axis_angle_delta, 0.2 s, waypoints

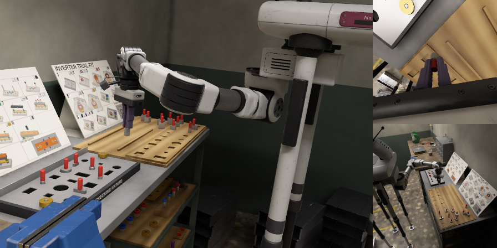R 649 134 976, -1 0 -100, 93 -37 -1, 11. Camera -31 1107 1294, 42 -87 -25, -89 -45 9

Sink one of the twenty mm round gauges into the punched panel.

position: 1.1 5.5 0.1; rotation: -0.25 -0.41 0.87 1.3; gripper: 0.0
